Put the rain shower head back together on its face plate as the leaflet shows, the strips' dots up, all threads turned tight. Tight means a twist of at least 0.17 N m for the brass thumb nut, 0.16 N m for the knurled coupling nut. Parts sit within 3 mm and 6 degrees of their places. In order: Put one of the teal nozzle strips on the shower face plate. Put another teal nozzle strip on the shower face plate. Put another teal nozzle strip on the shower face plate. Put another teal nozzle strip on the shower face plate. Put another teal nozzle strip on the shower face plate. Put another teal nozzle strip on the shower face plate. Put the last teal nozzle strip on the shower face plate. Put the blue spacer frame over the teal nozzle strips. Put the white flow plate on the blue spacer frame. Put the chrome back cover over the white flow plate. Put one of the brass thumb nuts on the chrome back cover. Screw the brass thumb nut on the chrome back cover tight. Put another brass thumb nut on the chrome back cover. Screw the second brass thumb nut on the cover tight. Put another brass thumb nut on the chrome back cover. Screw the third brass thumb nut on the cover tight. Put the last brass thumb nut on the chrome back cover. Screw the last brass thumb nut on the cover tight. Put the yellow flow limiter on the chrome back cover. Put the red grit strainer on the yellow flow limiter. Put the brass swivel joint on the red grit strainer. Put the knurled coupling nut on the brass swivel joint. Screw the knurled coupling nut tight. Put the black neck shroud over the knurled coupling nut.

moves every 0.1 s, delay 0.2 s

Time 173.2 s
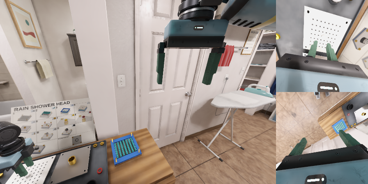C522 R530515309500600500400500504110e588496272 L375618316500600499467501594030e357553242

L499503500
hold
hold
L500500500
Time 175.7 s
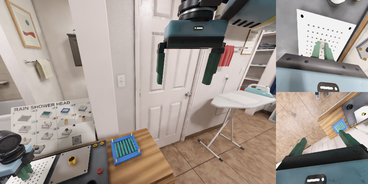C522 R530515309500600500400500504110e588496272 L373628315501600500467500595015e357554242

L526469510500499500500
L542480517
L553493522
L559499523500499500500
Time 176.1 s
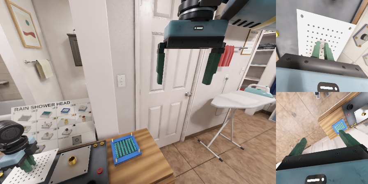C522 R530515309500600500400500504110e588496272 L380616319500600500466500594015e357552244

L559499523e520496541
L559499523
L559499523500499500500
L559500523
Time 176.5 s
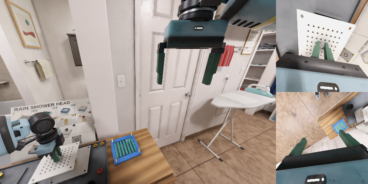C522 R530515309500600500400500504110e588496272 L406615328500600500466500594015e364551260

L559499523e535499539
L559499523e539497538
L559499523501499500500e543499536
L559500523e546501533
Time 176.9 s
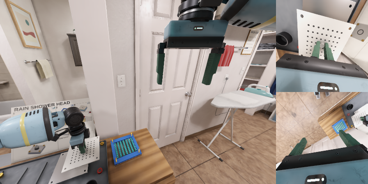C522 R530515309500600500400500504110e588497272 L432615338500600500465500594015e378552278

L559498524501499499500e549501530
L558499523e552502527
L557499522500499500500e555502523
L552499520e554502518
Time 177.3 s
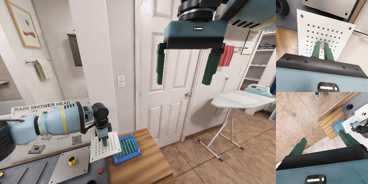C522 R530515309500600500400500504110e588496272 L457615348500600500463500593015e399551293

L544500517e548503512
L531501512
L520503508
L510504505
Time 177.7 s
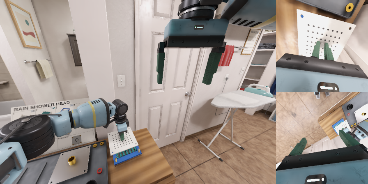C522 R530515309500600500400500504110e587496272 L479615356500600499463501593015e422552301

L504504503
L501503501
hold
hold
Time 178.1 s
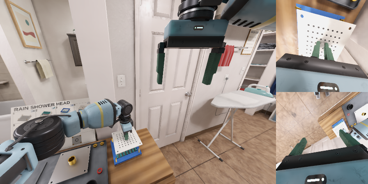C522 R530515309500600500400500504110e587496272 L483617357500600500463500593015e429554302

hold
L498499492500499500500
L496500485
L496501485
L497503489
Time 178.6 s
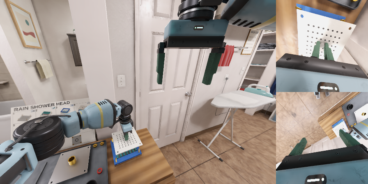C522 R530515309500600500400500504110e588496272 L483617357500600500462500593015e428554302

L499506494
L500507498
L500506500
L500505500
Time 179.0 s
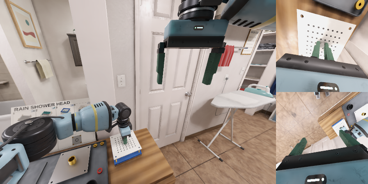C522 R530515309500600500400500504110e588496272 L482618352500600500462500592015e423555301

L500503500
hold
hold
hold
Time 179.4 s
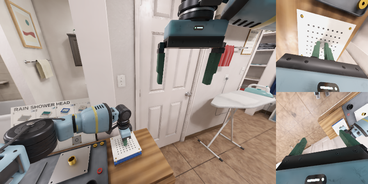C522 R530515309500600500400500504110e588496272 L482620351500600500462500592015e423556301

L500504500
L500509500
L500511500
L500510500
L500507500e502500500
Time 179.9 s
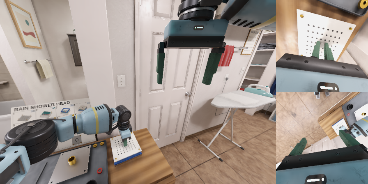C522 R530515309500600500400500504110e588496272 L482622351500600500462500592015e423557301

L500504500
hold
hold
hold
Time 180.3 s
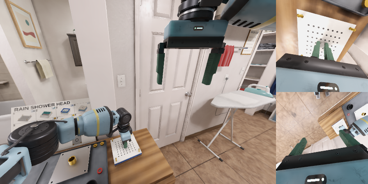C522 R530515309500600500400500504110e588496272 L482626352500600500462500592015e424558301

L500500500500500501511
hold
hold
hold
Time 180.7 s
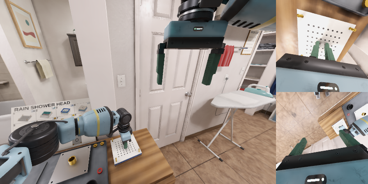C522 R530515309500600500400500504110e588497272 L482626352500600500462500592025e424558301

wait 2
L499490500
L495480499500500500520
L479480493
L461486486500501499500
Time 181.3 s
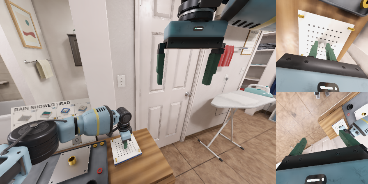C522 R530515309500600500400500504110e588496272 L481623351499600500462500592026e424557301

L446491483500502499500e445491483
L440495480e444492478
L439497479500501500500e445495473
L439496479500502500500e448497469
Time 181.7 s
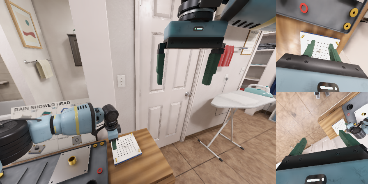C522 R530515309500600500400500504110e588497272 L466618347500600500463500593046e407553297

L438496479e452497466
L439496480499501500500e457497465
L444498481499501500500e464499466
L452498484e472500470
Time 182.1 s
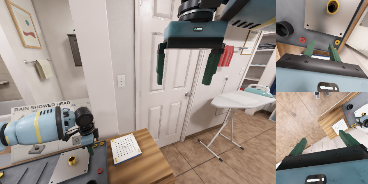C522 R530515309500600500400500504110e588496272 L436616337500600501465499594046e384551284

L465499489
L477502492499501501500
L487503496
L494504498
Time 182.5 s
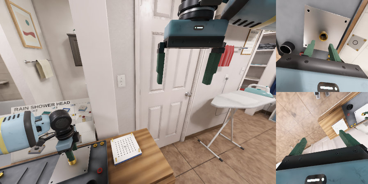C522 R530515309500600500400500504110e588496272 L418615331501600500466500594046e371551270

L498503499500500500500
hold
hold
L500507501
